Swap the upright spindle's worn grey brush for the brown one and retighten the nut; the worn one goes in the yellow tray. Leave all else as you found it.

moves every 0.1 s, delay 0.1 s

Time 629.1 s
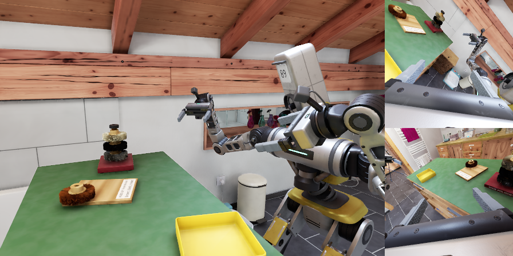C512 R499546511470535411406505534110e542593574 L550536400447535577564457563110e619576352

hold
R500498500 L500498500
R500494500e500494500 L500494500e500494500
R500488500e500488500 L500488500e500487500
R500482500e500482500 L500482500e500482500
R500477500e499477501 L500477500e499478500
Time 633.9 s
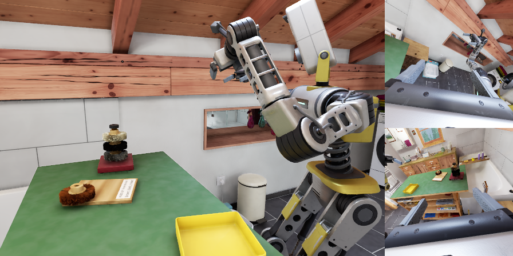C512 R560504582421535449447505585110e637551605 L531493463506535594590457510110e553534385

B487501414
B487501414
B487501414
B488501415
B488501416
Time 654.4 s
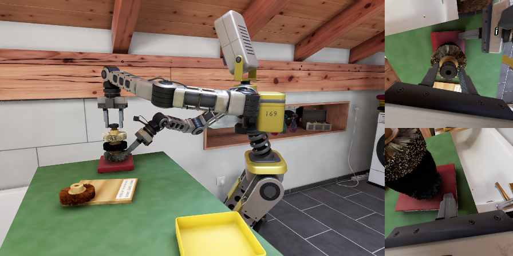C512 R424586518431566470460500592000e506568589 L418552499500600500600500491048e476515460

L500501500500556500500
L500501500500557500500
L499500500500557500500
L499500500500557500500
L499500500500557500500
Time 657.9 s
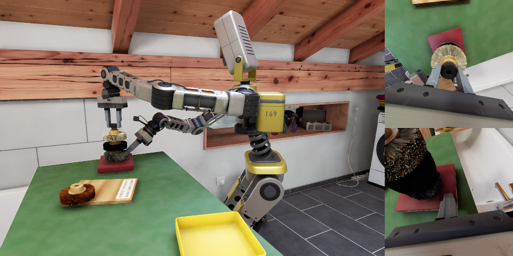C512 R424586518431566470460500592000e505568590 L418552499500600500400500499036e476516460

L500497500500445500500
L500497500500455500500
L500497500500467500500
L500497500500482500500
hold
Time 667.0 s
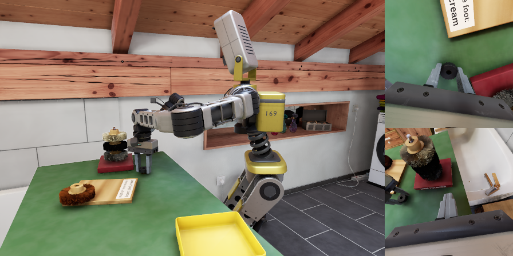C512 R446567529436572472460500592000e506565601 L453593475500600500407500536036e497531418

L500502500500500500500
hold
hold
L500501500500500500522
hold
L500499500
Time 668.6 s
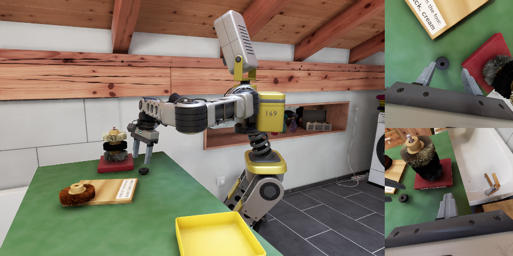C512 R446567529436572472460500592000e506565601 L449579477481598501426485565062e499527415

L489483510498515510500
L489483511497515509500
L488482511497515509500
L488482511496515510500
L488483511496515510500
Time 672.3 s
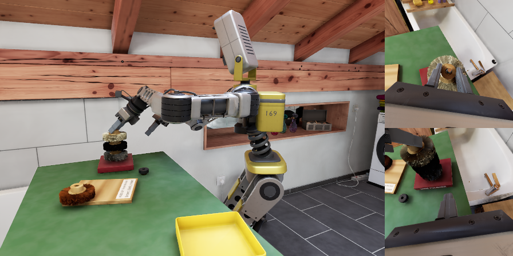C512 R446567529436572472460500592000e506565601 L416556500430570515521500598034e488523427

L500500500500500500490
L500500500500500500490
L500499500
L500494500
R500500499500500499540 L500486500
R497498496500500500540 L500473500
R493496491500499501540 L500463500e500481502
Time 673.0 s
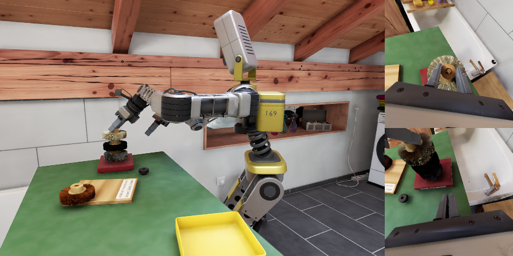C512 R446567528437572472460501592034e505564600 L416552499430570515521500598033e488520428

R486493483499498502522 L499462498
R479489475499497503500 L496467495500499500500
R474486468499497504500 L488480485500498500500
R471484464498496504500 L479493475500496501500
R472485465498496504500 L472506465501495501500
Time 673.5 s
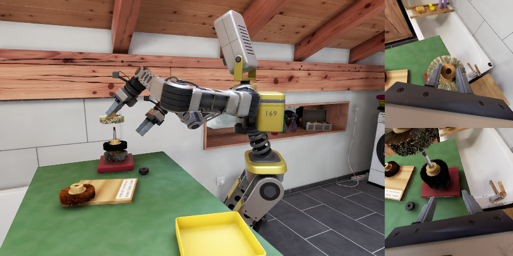C512 R437563518435569469456500590062e501560592 L414537497430570514520500598033e489514428

R476487470498497504500 L468514461501495500500
R484491479499498503500 L467518458500494500500
R490494487499498502500 L467521459499494500500
R495497495 L468524461500494500500
Re499497501 L470528462500493501500
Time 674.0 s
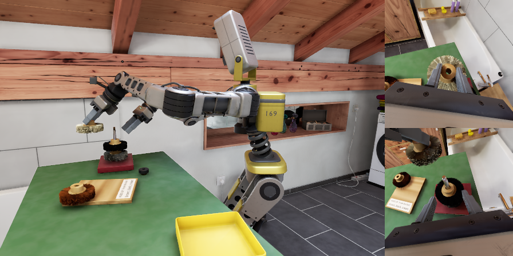C512 R427557504433565463452500588062e496553580 L398544476429570508510500599033e490519425

R500500500 L472532465500493501500
L474536468500493500500
L477541472500493500500
L481545477500493501500
L487547483500494501500e495515509
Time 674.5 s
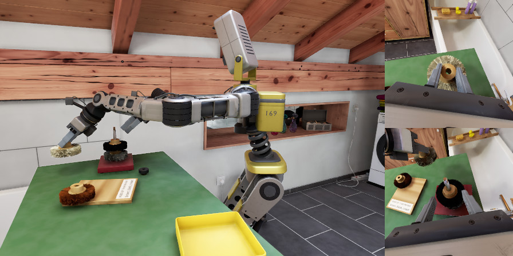C512 R426557504433564463451500587062e496552581 L383564456428570498496500600033e488528429

L492546490500495500500
L496536495500496500500
L499526499500497500500
L500517500
L501511501
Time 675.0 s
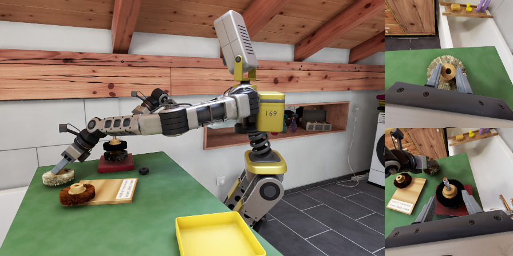C512 R426557504433564463451500587062e496552581 L380583452428569492489500599033e486534432

L501506500
hold
hold
R497504498
R492508496
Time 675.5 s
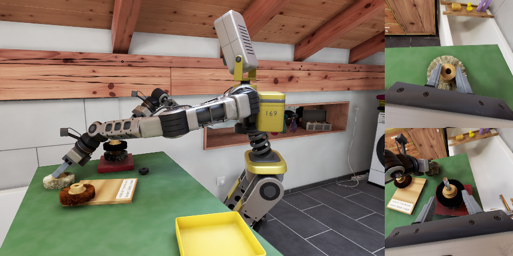C512 R426557504433564463451500587062e496552581 L380585452428569492489500599033e486535432

R486513493e497492497
R482517491e496490495
R482517491e497493491 L500502500
R485514491e498494491 L500502500500500499529
R490509495e498494495
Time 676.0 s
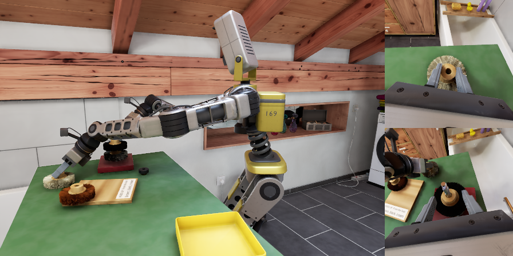C512 R419564500433565463451500587062e495550577 L380585452428569492489500599033e486535432

R494505497500500500460e498493499 L500501500
R498503499500500500460 L500498500
R499500500500500500460 L501496500
R500500500500500500466 L506494500500501500500
R500499500 L511490501500502500500
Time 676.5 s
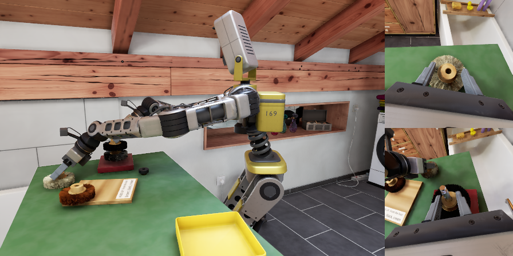C512 R417566499433565463451500587034e494547576 L381584452429570493489500599062e487534431

R500494500 L520482502500503499500
R500486500 L528477505500504498500
R500474500 L537477511500506498500
R500465500 L543482519500507498500
R500459500 L548488525500507498500
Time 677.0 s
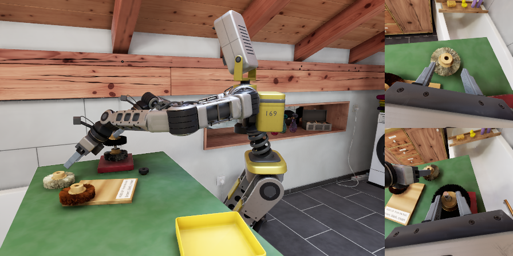C512 R416557498433565463451500587034e493542576 L397574457430571499498500600062e496530419

R500457500 L549491530500507497500
R500458501 L547492535500507497500e510494490
R501463504500501500500 L543492539500507497500e503494497
R502472515500503500500 L537492544500507497500e495494504
R504482527500504501500 L530491549500508497500
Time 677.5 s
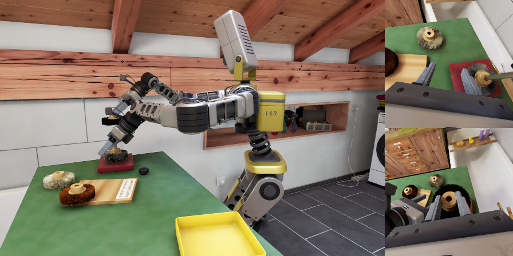C512 R417538500433565464452500588034e491532574 L418570474433574506509500600062e501527414

R506493541499506500500 L521491550500508497500
R508500550500508500500 L513491547500506497500
R508503554500509500500 L506494535500504498500
R508504554500509500500 L502496522500503499500
R508504549500508500500 L500499509
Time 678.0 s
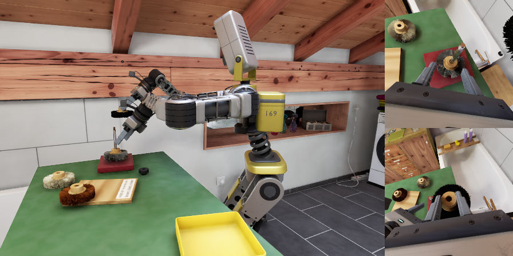C512 R420535524428564472464500593034e492534591 L426566496437577513520500598062e492526423

R508504543500507499500 L500500503
R505503531500505499500 L500500500
R503502519501503500500e505507510
R501501508e502504503
R500500503500501500500
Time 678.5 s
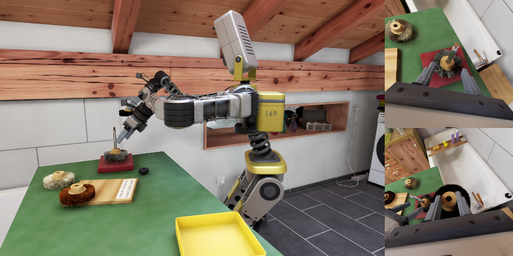C512 R423537541426564479473500596034e496539605 L426565498437577514521500598062e491526425

R500500500
hold
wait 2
L497504501
L493509502
L487516503
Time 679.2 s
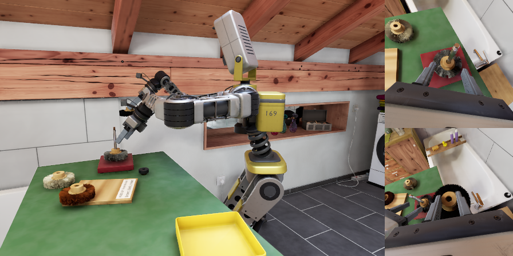C512 R423537541426564480474500596034e496539605 L425567498437577514521500598062e490527425

L483520503
L484520504
L487517503
L491511502
L494506501
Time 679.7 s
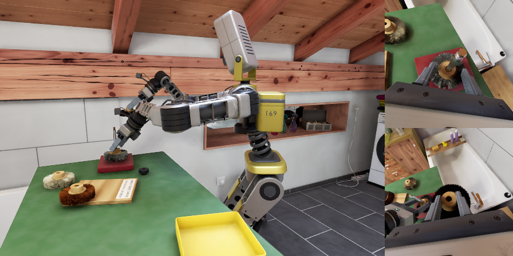C512 R423537541426564480474500596034e496539605 L418575499437577514521500598062e488530429

L498502501
hold
L500500500500500500460
L500500500500500500460
L500500500500500500460
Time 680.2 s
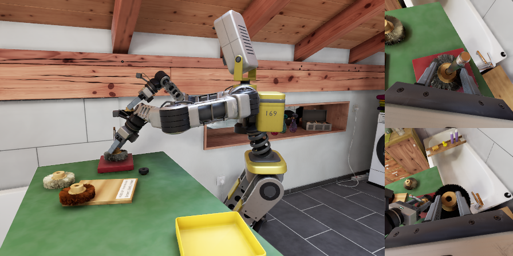C512 R423537541426564480474500596034e496539605 L416577499437577514521500598034e487531430

hold
L500499500
L500494500
L500486500e499490500
L500473500
L500463500
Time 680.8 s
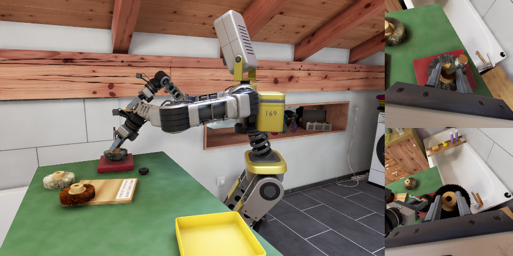C512 R423537541426564480474500596034e496539605 L416573499437577514521500598033e487528430

L500457500
L500456500
L500455500
L500455500
L500458500
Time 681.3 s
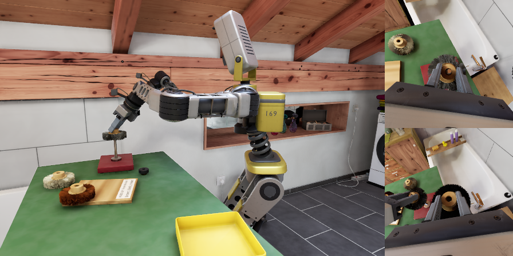C512 R423537541426564480474500596034e496539605 L416553499437577514521500598033e487520430

L502463497500499500500e501481502
L506474487500496500500
L512486476500492501500
L518500464500488501500
L522508455500485500500
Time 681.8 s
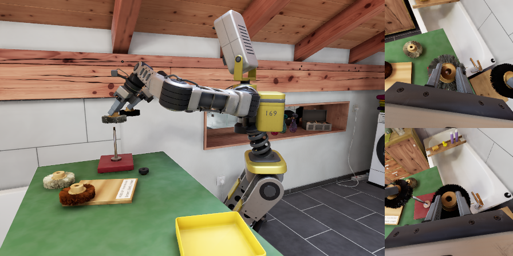C512 R423537541426564480474500596034e496539605 L420536493436576509513500599033e491513426

L525512451500483499500
L526513451500483499500
L528513452500483500500
L528513452499483500500
L529513452499483499500
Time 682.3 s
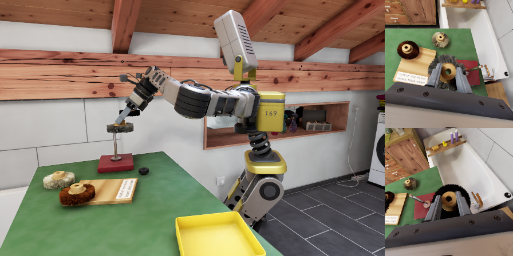C512 R423537541426564480473500596034e496539605 L434543467436576489483499598033e505518411

L530513452500483499500
L531513453500483500500
L532513454500483500500
L532512454500483499500
L533512454500483499500
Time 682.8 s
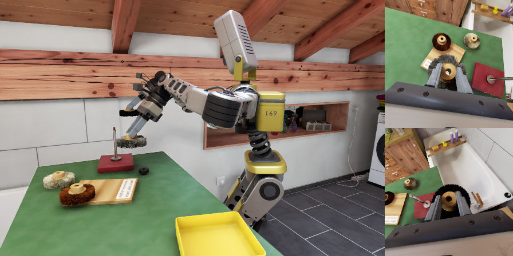C512 R423537541426564480473500596034e496539605 L449549445442576472456499590033e521521402

L533512455500483500500
L534513456500483500500
L535512456500483500500e544505493
L535512456500483499500e545507497
Re500501499 L536512457500483500500e545507500
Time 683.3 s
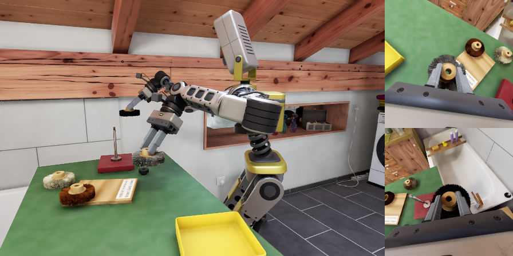C512 R423537541426564480474500596034e496539605 L470556419455577454428499570033e550524396

L536512457499483500500
L537512458500483500500
L537512459500483499500
L534510463500485500500e537503510
L529509469500487500500e530502509
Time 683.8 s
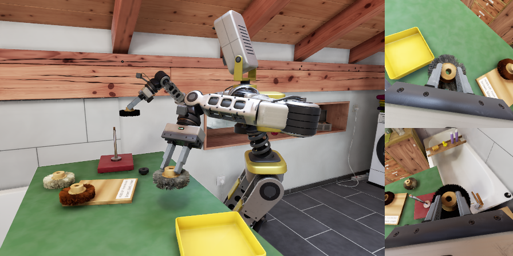C512 R423537541426564480473500596034e496539604 L490563397472577443410500544033e573526400

L521506478500490500500e518503507
L513503486499494499500
L506501494
hold
hold
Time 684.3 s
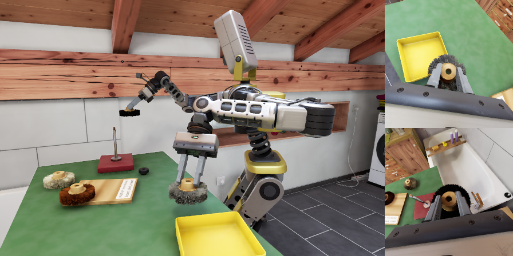C512 R423537541426564480474500596034e496539604 L498565388479577439406500533033e579526402

hold
L502500496
L506501490
L514502480
L520504472
L524507466
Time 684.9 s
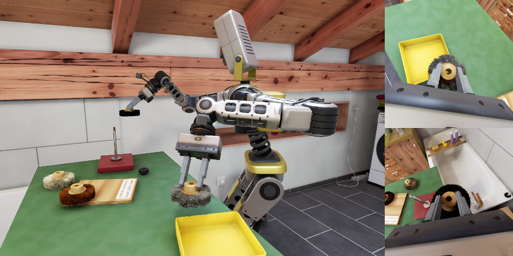C512 R422537541426564480474500596034e496539604 L501566384479577439406501533033e583526404

L526510464
L522514469e520505514
L516518478
L508524489
L503527496
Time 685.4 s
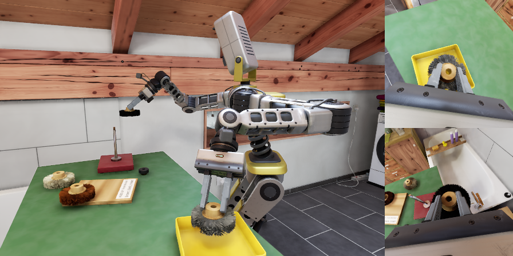C512 R423537541426564480474500596034e496539604 L513573367479577439406500533033e596528412

L500525500
L499519501
L500513501
L500509500
L500504500e498498499
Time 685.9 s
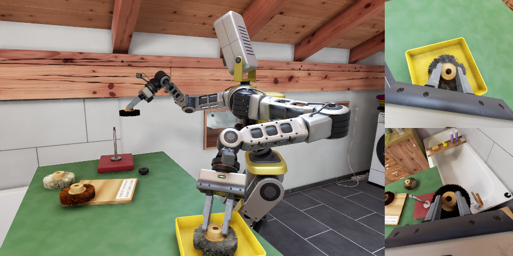C512 R423537541426564480474500596034e496539604 L513584367479576439406501533033e595530412

Le498496499
hold
hold
L500501500501500500529
hold
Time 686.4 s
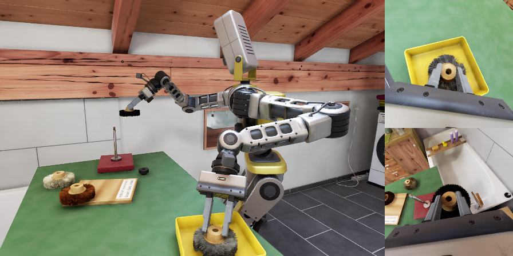C512 R423537541426564480474500596034e496539604 L513584367479576439406500533033e595529412

L501499500
L501497501
L501492502499501500500
L500486503499503500500
L501476505500505500500
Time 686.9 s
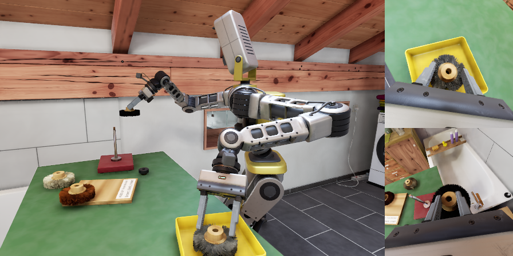C512 R423537541426564480474500596034e496539604 L513582368478576439406500534062e596527413

L500469508500507501500
L492471513499509501500
L481477517498510500500
L466487522499511500500
L455495526499512501500e472502478
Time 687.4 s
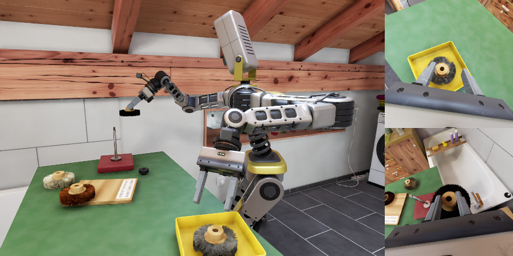C512 R423537541426564480474500596034e496539604 L510570373470575442411500546062e598523414

L450500528499512501500e464505477
L450501529499512501500e460504478
L450502529499512501500e457503480
L449502529499512501500
L449502529499512501500
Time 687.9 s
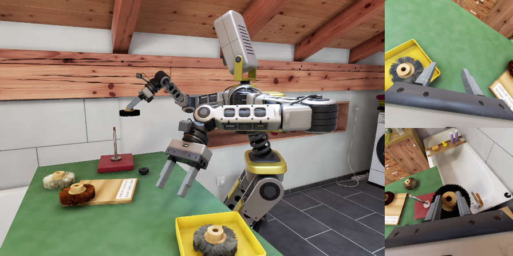C512 R423537541426564480474500596034e496539604 L481569389456574449425500566062e573524400

L450503529499512502500
L450502529499512502500
L450502530499512501500
L450502530499512501500
L450502529499512502500
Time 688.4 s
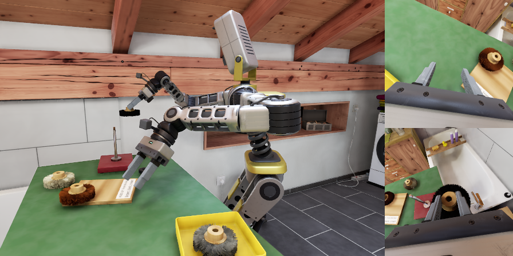C512 R423537541426564480474500596034e496539604 L454570404444572459441500581062e547524396

L450502529500512502500
L451502529500512502500
L455502527499511501500
L461501524499510501500
L471500517500507501500
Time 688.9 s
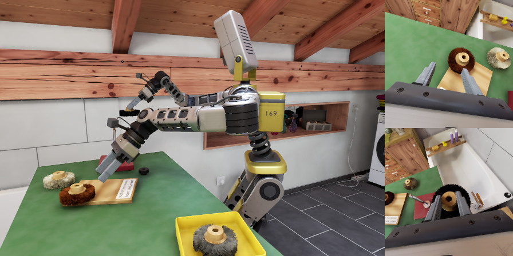C512 R423537541426564480474500596034e496539604 L428572418435570471459500591062e525525400

L482500510500504501500e485498505
L492500505500502501500
hold
hold
hold
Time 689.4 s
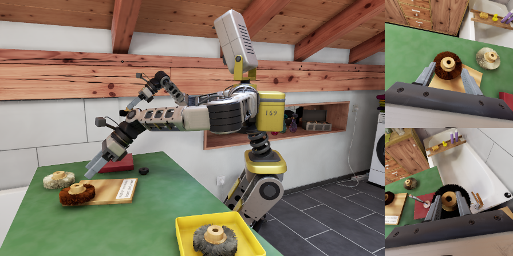C512 R423537541426564480474500596034e496539605 L421572422433569474464500593062e521524402

L497504498
L493508497
L487515496
L483519496
L484518495
L487514495
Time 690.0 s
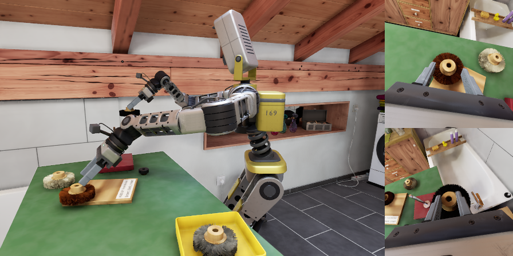C512 R423537541426564480474500596034e496539605 L416577421433569475464500593062e517526404

L491509497
L494506498
hold
hold
hold
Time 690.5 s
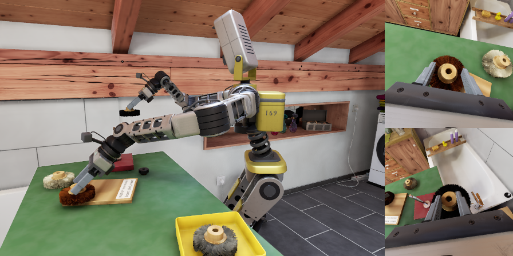C512 R423537541426564480474500596034e496539604 L412582419433569474464500593062e513527405

L500500500500500500460
L500500500500500500460
L500500500500500500460
L500500500500500500465
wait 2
L500497500
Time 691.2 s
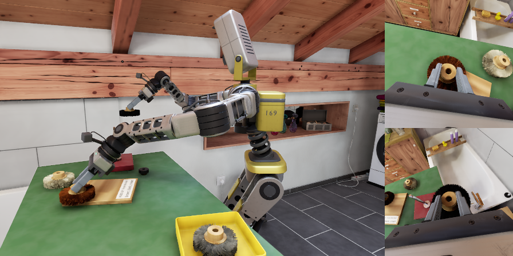C512 R423537541426564480474500596034e496539604 L412582419433569474464500593035e513527405

L500491501500502500500
L500480505500505500500
L501469512500508500500
L501461523500511500500
Re500500501 L502458532500512500500e501488499
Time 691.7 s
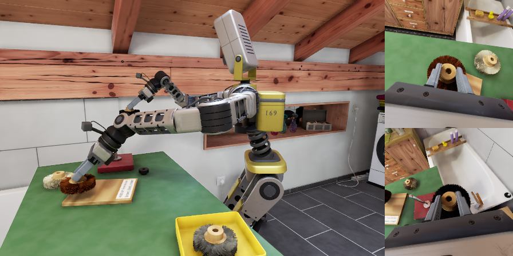C512 R423537541426564480474500596034e496539604 L412570424430570482475500597035e516525404

L503459539500513500500
L503462544500513500500
L503466547500513500500
L503468549500513500500
L504470549500513500500
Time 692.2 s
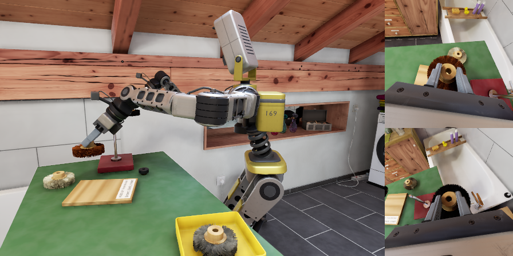C512 R423537541426564480474500596034e496539605 L413552445428570497496500600035e513520406

L504472550500513500500
L504474549500512500500e484486513
L504477545500510500500e484486514
L503481536500508500500
L502488524501506500500
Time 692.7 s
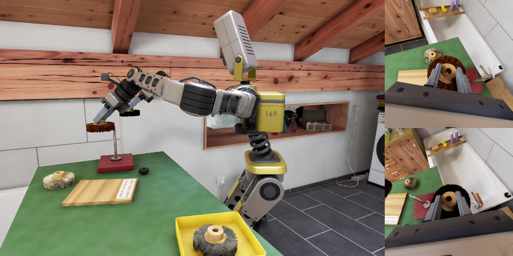C512 R423537541426564480474500596034e496539605 L415538471429570513518501598035e503514413

L501494512
L501498505
hold
hold
hold
L500500506
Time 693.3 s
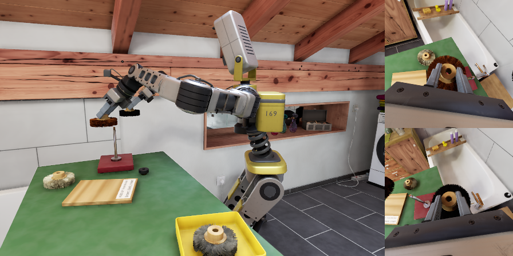C512 R423537541426564480474500596034e496539605 L415536475430569515521500598035e501513415

L501499514
L502499526
L503499536
L503501542
L503503540
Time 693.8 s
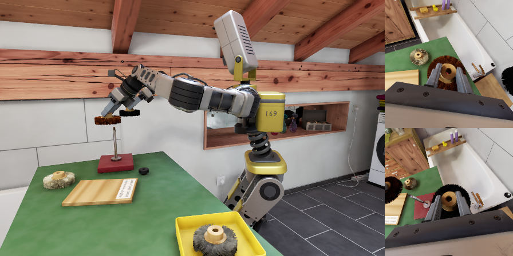C512 R423537541426564480474500596034e496539605 L416536487430570515521500598035e496512420

L503507531
L502511521e491498513
L501515511
L500516503
L501520500
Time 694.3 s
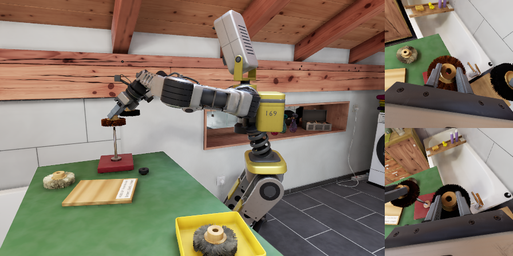C512 R423537541426564480474500596034e496539605 L416542500430570515521500598035e489511428

L500525499
L500534500
L500543500
L500547500
L500546499e499517500
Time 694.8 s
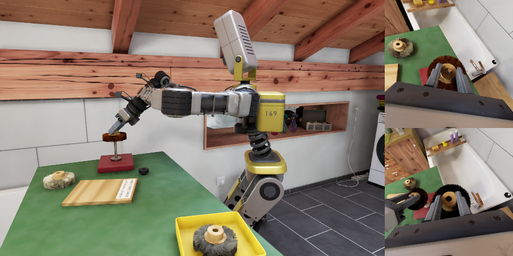C512 R423537541426564480474500596034e496539605 L416562499430570515521500598035e489521427

L501539500
L501531500
L500522500
L500513500
L501506500
